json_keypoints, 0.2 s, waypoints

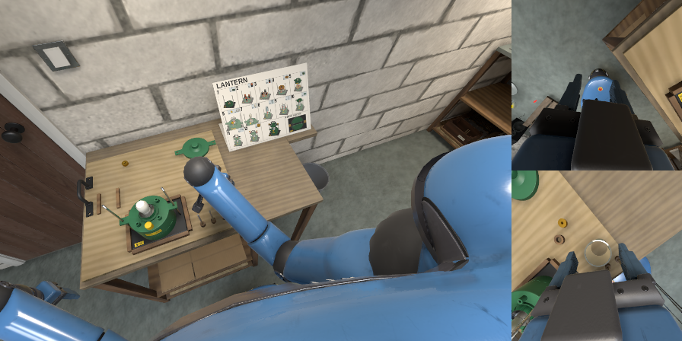R 506 -51 145, 32 -19 -93, -52 -86 0, 78. L 327 462 82, 6 6 -100, 60 -80 -1, 54. Base. Camera 96 -26 815, 52 -20 -83, -36 -93 0
{"right": {"points": [467.5, -28.2, 256.3, 531.0, -9.5, 144.9, 480.4, -93.4, 145.1]}, "left": {"points": [319.9, 454.5, 201.9, 349.2, 432.7, 81.8, 304.7, 491.4, 82.8]}, "base": [0.0, 0.0, 0.000]}

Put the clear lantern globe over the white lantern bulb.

{"right": {"points": [467.8, -28.0, 255.0, 531.3, -9.5, 143.5, 480.6, -93.2, 143.7]}, "left": {"points": [320.0, 454.5, 201.8, 349.3, 432.7, 81.7, 304.8, 491.5, 82.8]}, "base": [-0.1, -0.1, 0.000]}
